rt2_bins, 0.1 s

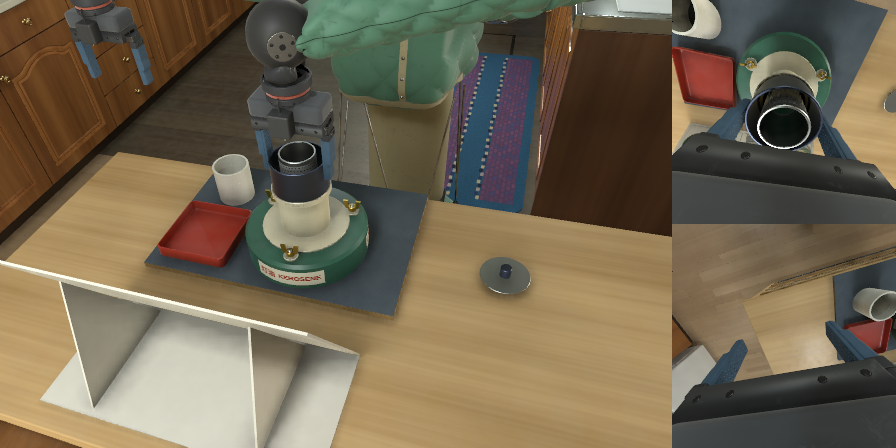R 653 -387 224, 0 0 -100, 0 100 0, 110. L 788 35 187, 0 0 -100, 0 100 0, 89. Camera 1367 336 663, -67 -29 -68, -34 94 -6

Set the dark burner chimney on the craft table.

0 128 128 128 128 128 128 0 128 129 142 128 128 128 72
